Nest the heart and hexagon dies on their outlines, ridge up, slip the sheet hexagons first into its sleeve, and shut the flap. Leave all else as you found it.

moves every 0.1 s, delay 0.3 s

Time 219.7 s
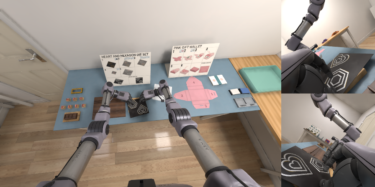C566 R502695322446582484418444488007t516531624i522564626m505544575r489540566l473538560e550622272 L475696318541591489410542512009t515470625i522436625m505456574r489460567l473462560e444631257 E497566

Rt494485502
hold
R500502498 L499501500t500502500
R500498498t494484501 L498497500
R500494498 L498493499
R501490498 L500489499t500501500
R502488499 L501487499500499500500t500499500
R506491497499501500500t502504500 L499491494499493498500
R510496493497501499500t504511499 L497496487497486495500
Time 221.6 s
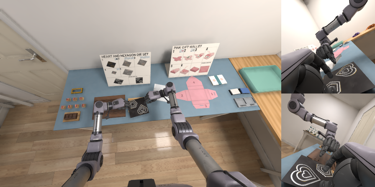C566 R512689315448582477416446494010t515529624i522564626m505544575r489540566l473538560e556636256 L473689304556583507425554463009t515470624i522436625m505456574r489460567l473462560e436648218 E497566

hold
hold
L499500500
L499501500
hold
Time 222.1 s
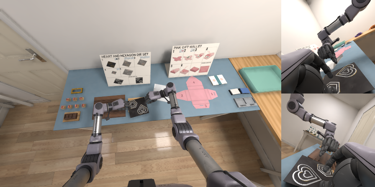C566 R513689315448582477416446494010t515529624i522564626m505544575r489540566l473538560e557637256 L472689304557582507425555462009t515470624i522436625m505456574r489460567l473462560e435649216 E497566

hold
hold
R498508499500500501500 L499508501
R496515498 L497515502
R497515498 L497514502
R499509500 L498509501
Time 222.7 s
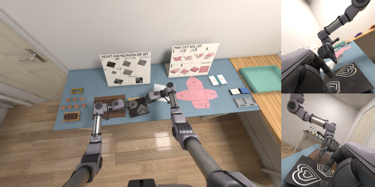C566 R513689315448582477416446494010t515529624i522564626m505544575r489540566l473538560e557637256 L472689304557582507425555462009t515470624i522436625m505456574r489460567l473462560e435649216 E497566

R501507500 L500506500
R500505500 L501505500
R498503499 L502504501
R496501499 L502502501
R495501498 L503500500
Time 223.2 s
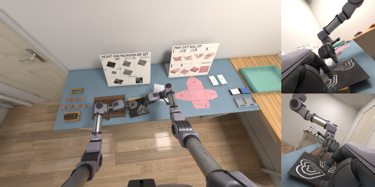C566 R512695315447582477417445494010t515529624i522564626m505544575r489540566l473538560e556634259 L471695304557582507425555462009t515470624i522436625m505456574r489460567l473462560e435648218 E497566

R494500499 L503500500
R494500499 L503500501
R494500499 L502500501
L502500501
R497500498 L501500500
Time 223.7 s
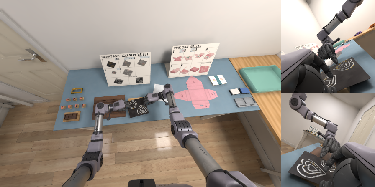C566 R510696314447582477417445494010t515529624i522564626m505544575r489540566l473538560e555635259 L473696305557582507425555462009t515470624i522436625m505456574r489460567l473462560e436648218 E497566

R498500498
L501499499t499499500
R498500499t500502500
R498499499 L501498500
R499498499t500503500
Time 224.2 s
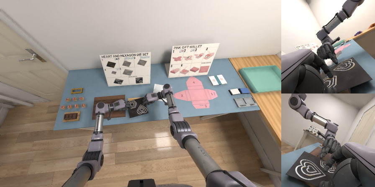C566 R509695314448582477417445494011t515528624i522564626m505544575r489540566l473538560e554635258 L473695305556582507425554462010t515471625i522436625m505456574r489460567l473462560e436648218 E497566

R499498499 L500497500t501497499
R500496500t501504499 L500495500
R500492500t501505499 L500492500t501496499
R500488500 L500488500
R500486500 L500486500t501495499
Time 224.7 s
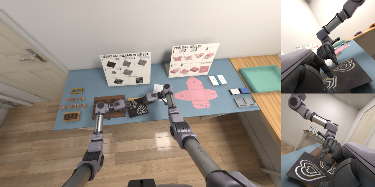C566 R508695314448582477417445494011t514527625i522564626m505544575r489540566l473538560e554636257 L473695305557582507425555462012t514473625i522436625m505456574r489460567l473462560e436648218 E497566

R500491500 L500491500
R500496500t501504499
Rt501505499 Lt501495499
hold
hold
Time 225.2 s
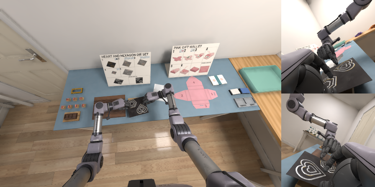C566 R509689314448582477417445494010t515529625i522564626m505544575r489540566l473538560e554638254 L473689305556582507425555462011t514472624i522436625m505456574r489460567l473462560e436648217 E497566

Lt502495499
Rt501505498
hold
R499494500 L501494500t501494499
R499483500501500500500 L501483500
R499481499 L500481500
R499489499t501505499 L500489501
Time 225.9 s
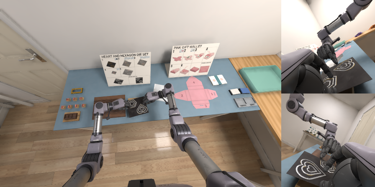C566 R509689314448582477417445494009t515529624i522564626m505544575r489540566l473538560e555638254 L473689305556582507425555462010t515472624i522436625m505456574r489460567l473462560e436648217 E497566

hold
Rt501505500
hold
B500499499
B504491495
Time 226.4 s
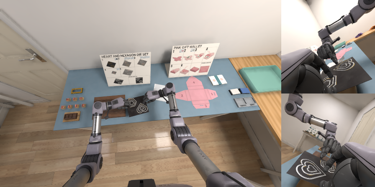C566 R509683314448582478416445494010t515529624i522564626m505544575r489540566l473538560e555639251 L473683305556582507425554462009t515471624i522436625m505456574r489460567l473462560e435649216 E497566

B509477487
Lt500495499 B514462480
L506500502 B518452474
B520444470
Rt501506498 B520444469
B520446471
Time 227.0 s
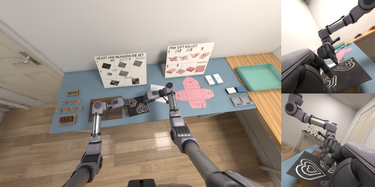C566 R513686315447582479416445495010t515529625i522564626m505544575r489540566l473538560e559642252 L477686307557582506425555463010t515471624i522436625m505456574r489460567l473462560e438651218 E497566

B518453474
Lt502494499 B514464480
B508478488
hold
hold
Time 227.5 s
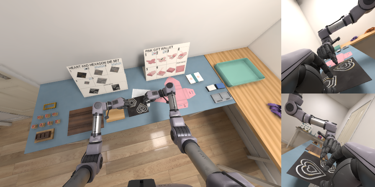C566 R514686314448582479416446495009t515529624i522564626m505544575r489540566l473538560e559642251 L478686306557582506425555464010t514471625i522436625m505456574r489460567l473462560e438651217 E497566

Lt501494498
hold
hold
hold
hold
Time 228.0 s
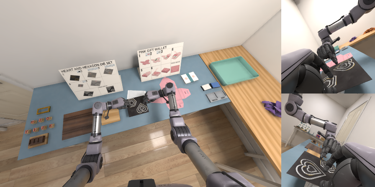C566 R512687313448582478417445494009t515529624i522564626m505544575r489540566l473538560e558642251 L476687305556582507425554462010t515471625i522436625m505456574r489460567l473462560e438652216 E497566

R497502490500504500500 L498501496500504499500
R496503479500508500500 L496502491500508499500
R494504471500510500500 L494503487500510499500
R494503472500511501500 L495503488500510500500t501495499
R495502474500511501500 L495502490500511500500
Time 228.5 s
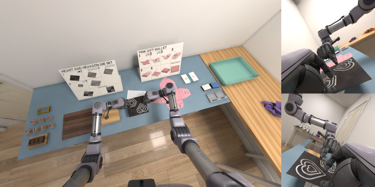C566 R512686313448583479416446495010t515529624i522564626m505544575r489540566l473538560e558644249 L476687304557582506425555464009t515471624i522436625m505456574r489460567l473462560e437652216 E497566

R494503473499510501500 L496502489500511499500
R494503472499510501500t501506499 L496503488500511499500
R494502475500510501500 L496503489500510500500
R496501485500507500500 L498502494500506500500
L500500498
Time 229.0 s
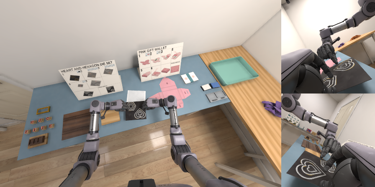C566 R510688299445583489417446511010t515529624i522564626m505544575r489540566l473538560e558652225 L473688298557582495419555478010t515471624i522436625m505456574r489460567l473462560e434651219 E497566

R499500500
hold
R499501499500500501500
Rt501505499
Lt502494499
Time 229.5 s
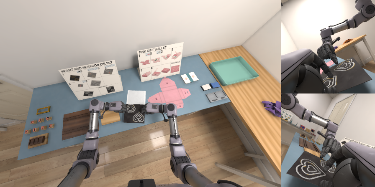C566 R508688292444583494418446519009t515530624i522564626m505544575r489540566l473538560e556653214 L471689295556582490418555486010t515471624i522436625m505456574r489460567l473462560e433650221 E497566

R500502501 L502502500
R501504501501499500500 L503504499
R501507501 L503507500
R500509500 L503510500t501494499
R499510497 L502510496
